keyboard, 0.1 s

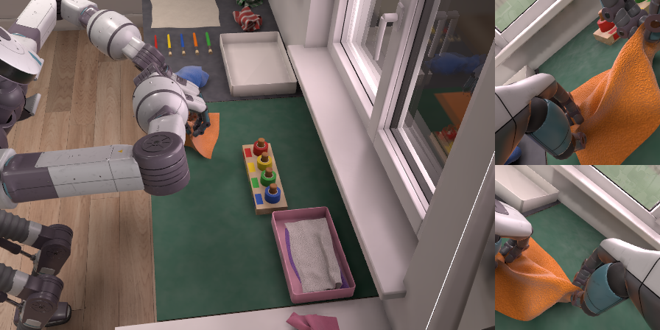R -133 1192 1409, -1 100 0, 96 1 27, 0, tips 21 52 152, 29 70 154, 6 69 153. L -161 1268 1578, 1 100 5, -100 1 -6, 15, tips 22 -41 152, 30 -75 153, 6 -78 154. Base. Camera 1287, 3 69 72, 100 -4 0

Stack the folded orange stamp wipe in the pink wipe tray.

L> z3 middle 0 1 1
